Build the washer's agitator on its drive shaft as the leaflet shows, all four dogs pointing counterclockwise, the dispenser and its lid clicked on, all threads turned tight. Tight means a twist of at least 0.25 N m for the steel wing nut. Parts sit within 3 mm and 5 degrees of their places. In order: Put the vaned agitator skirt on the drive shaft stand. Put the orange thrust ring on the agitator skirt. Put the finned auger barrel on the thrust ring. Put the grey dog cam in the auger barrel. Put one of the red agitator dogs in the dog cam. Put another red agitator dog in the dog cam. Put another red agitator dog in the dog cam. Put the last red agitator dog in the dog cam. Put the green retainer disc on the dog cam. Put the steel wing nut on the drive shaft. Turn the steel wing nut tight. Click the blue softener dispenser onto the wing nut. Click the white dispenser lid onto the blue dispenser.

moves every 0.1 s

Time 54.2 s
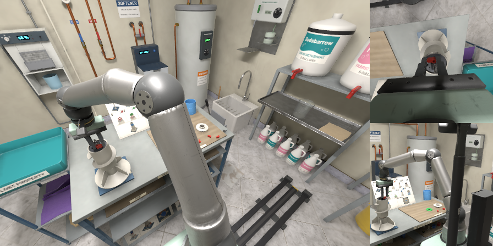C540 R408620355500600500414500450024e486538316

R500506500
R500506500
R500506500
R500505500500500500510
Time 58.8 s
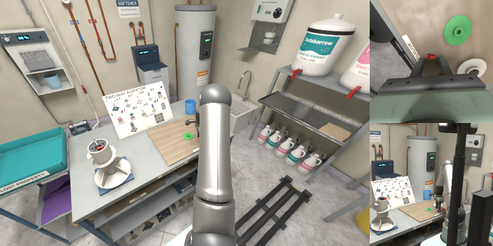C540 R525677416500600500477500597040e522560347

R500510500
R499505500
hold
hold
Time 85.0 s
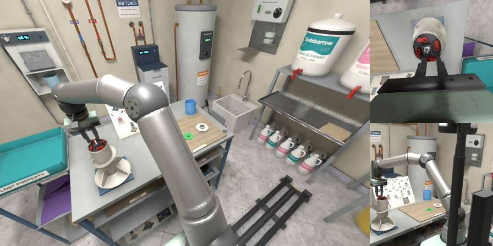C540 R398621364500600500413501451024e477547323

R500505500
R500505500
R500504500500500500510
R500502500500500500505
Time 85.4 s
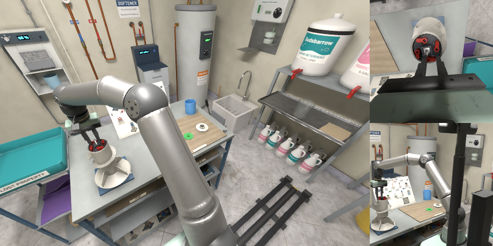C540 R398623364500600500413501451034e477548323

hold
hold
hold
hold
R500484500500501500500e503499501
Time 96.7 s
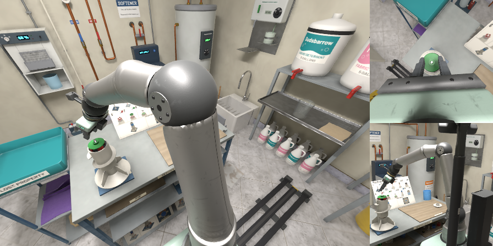C540 R402606359449585513524499597034e498527297

hold
hold
hold
hold
B500492500
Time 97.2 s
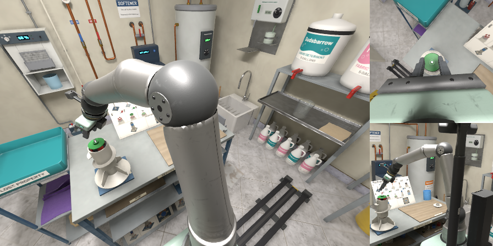C540 R402605359449585513524499597034e498527297

B500477500
B500462499
B500452499
B500446499
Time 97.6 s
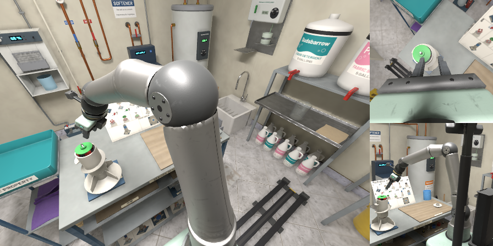C540 R402606359449585513524499597034e501527299

B501446499
B501453499
B500464500
B500478500
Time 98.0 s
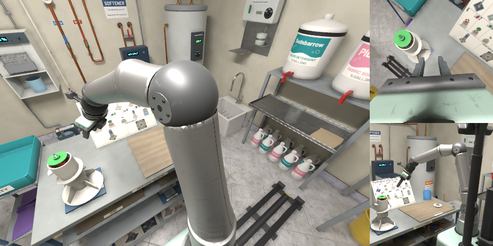C540 R402605359449585513524499597034e498527297

hold
hold
R513505506500498499504 B500500500
R530510514499497499500
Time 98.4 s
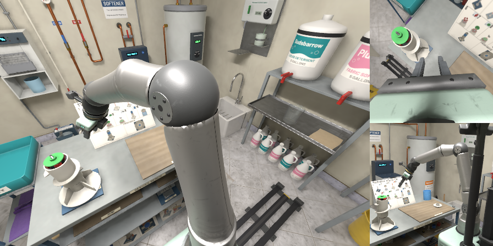C540 R403606359449585513523499597034e500527298

R541512520499496499500
R543515520499494497500
R546516521498494497500
R547517522498495498500
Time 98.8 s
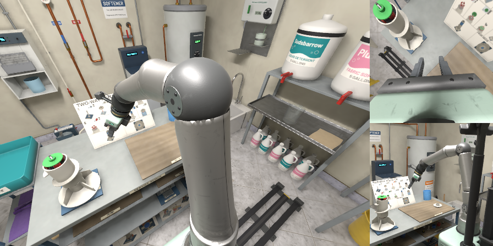C540 R421612368451587508516500599038e505527300

R546517522499495497500
R546517522499494497500
R546517522499494497500
R547518521499495497500
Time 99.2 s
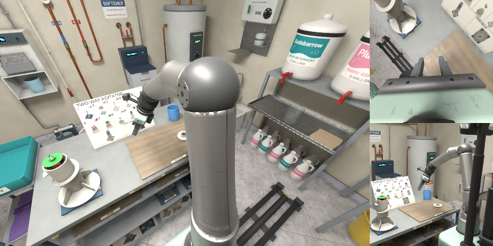C540 R444620379454589501506502600038e509529305

R546518521499495497500
R546518522499494497500e514509521
R546518522499494498500e516510523
R547519522499495498500
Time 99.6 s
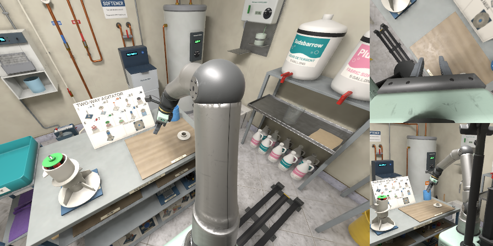C540 R465628388458590496498503600038e515532314

R546519522500495497500
R545519522500494497500
R545519521499494497500
R546521521499495497500
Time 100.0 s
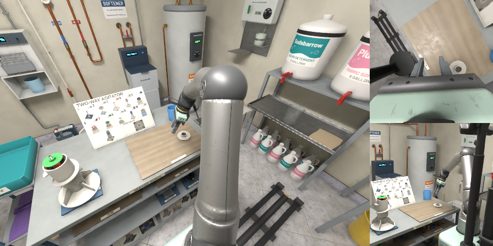C540 R486637397462592491489505599038e521539325

R545521522500495497500
R545521522500494497500
R544522521500494497500e518522523
R544523521500495497500e519524522
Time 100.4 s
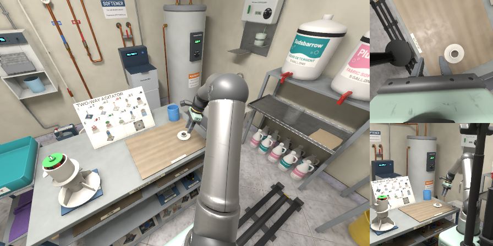C540 R506647407467593488480506598038e528548335

R544524520500495497500
R543526520500494497500
R542527520500494497500
R541529519500495497500
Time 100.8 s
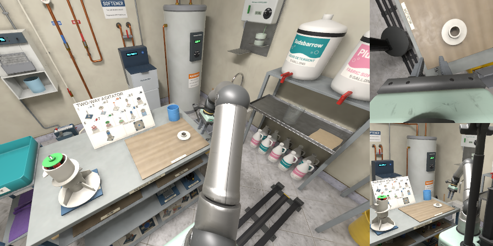C540 R524656415471595485473507596038e535560345

R536531517501495497500
R530532514501495498500
R519528510500496498500
R510521505500498498500
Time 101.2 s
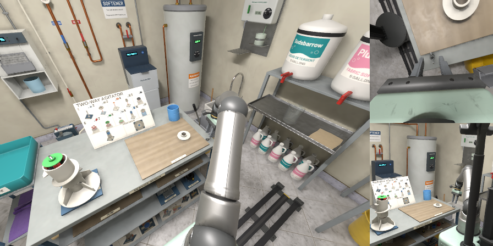C540 R539670421476595483466508594038e540574353

R503511502
hold
hold
hold
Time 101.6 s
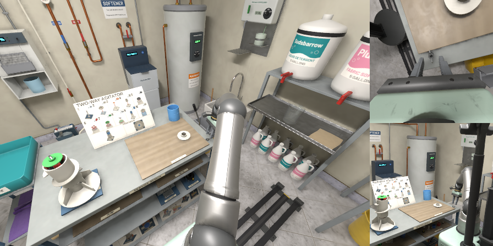C540 R540674422477596483465508593038e540576354

R498511497500501500492
R496521496499502500500
R496519497499502500500
R498511498
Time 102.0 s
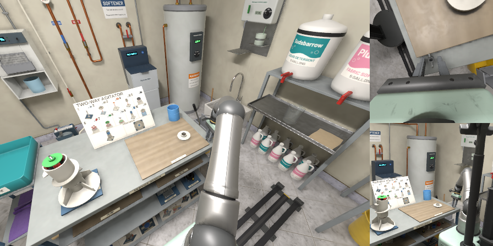C540 R539681421477596482467509594030e540578355

R499505498
hold
hold
R500500500500500500470
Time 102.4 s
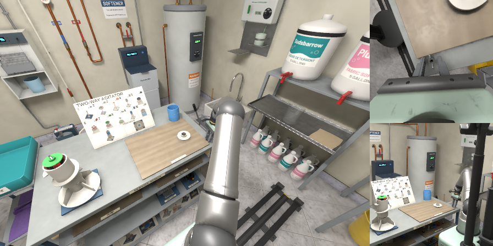C540 R539682421477596482467509594030e540579355

hold
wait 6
R501500500
hold
hold
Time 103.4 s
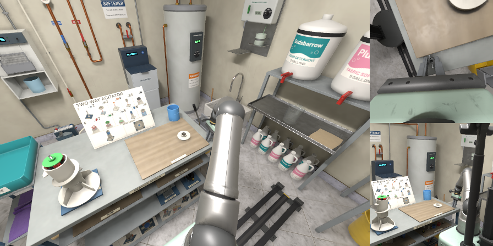C540 R539682421477596482467509594017e540579355

hold
R495485500501497500500
R489471498501493499500
R477465494501489498500e488475490
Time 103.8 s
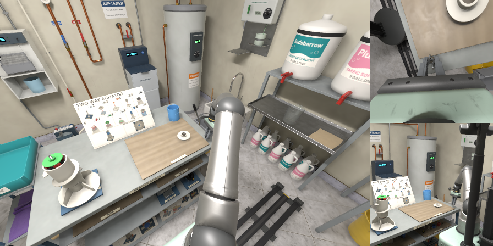C540 R535674420479596482460508591017e538574353

R466466492501486499500
R460467490501485499500
R458470489501485498500
R457473488501485498500
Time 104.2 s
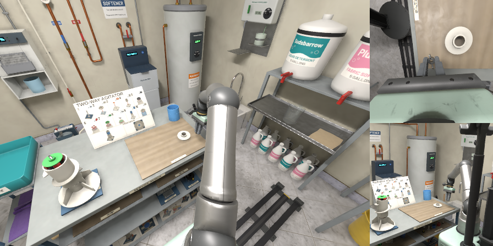C540 R517660416486597480440508580017e529562348

R456474487501485499500
R456475486501484499500
R456476485502485499500
R456477484502485500500
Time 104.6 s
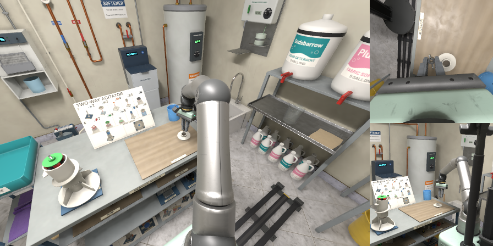C540 R497649410492598480423507564017e519553342

R455478484502485500500
R455479484502485499500
R455478483501485499500e485489488
R456479481501485500500
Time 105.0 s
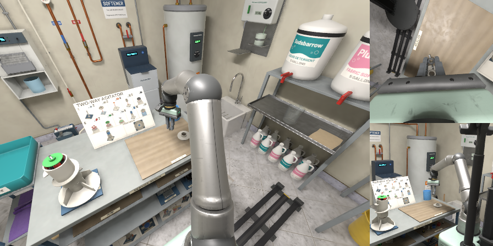C540 R477639402498598482410506544017e511548336

R456480481502485500500
R455481480502485500500
R455480480502485500500
R456481479502485501500
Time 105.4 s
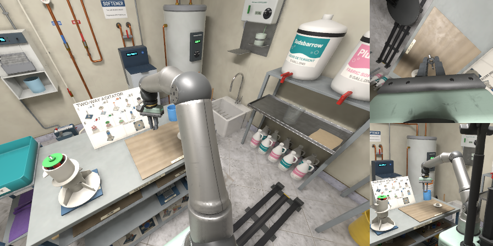C540 R457630393502599485403505522017e503544330

R456481478502485501500
R456482478502485501500
R456483478502486500500
R455483477502486500500e484501495
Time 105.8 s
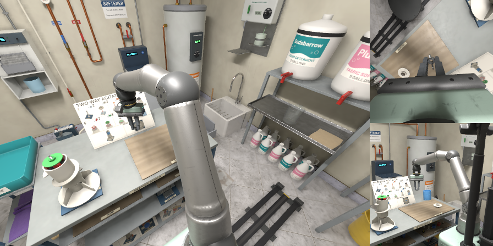C540 R439623385504599489400504502017e495542326

R456483475502485501500
R457484475501485501500
R456485474501485501500
R456486474502485501500
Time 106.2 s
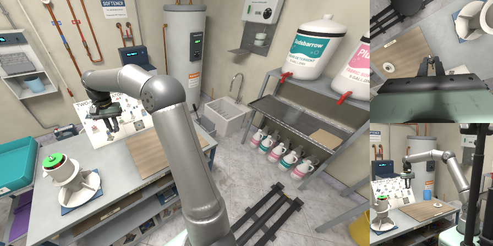C540 R417615372505600493403503476017e487543324

R457486473502485502500
R457487472502485502500
R457488471501485502500
R458489470501485501500
